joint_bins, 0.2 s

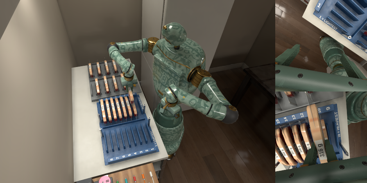R joints 96 31 -86 117 -126 115 -21, 383 -92 184, 0 0 -100, -94 35 0, 22. L joints 112 68 -90 131 145 -120 105, 343 276 245, 0 0 -100, 0 -100 0, 110. Torso joints 370. Base. Camera 863 689 1131, -40 -56 -72, -82 58 0

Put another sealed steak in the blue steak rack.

118 104 130 128 118 131 149 39 128 128 128 128 127 128 128 255 129 128 128 128
